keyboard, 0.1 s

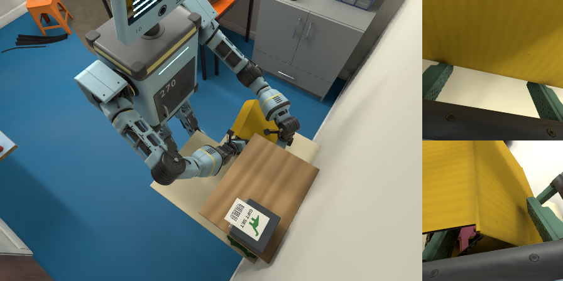R 150 1063 571, 65 38 65, 71 -61 -35, 85. L 310 1119 535, 0 100 -2, 43 2 90, 96. Base. Camera 1936, -3 89 46, 100 3 0

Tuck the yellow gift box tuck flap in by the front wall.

R> d1 s1 i1 q1 j2 z5
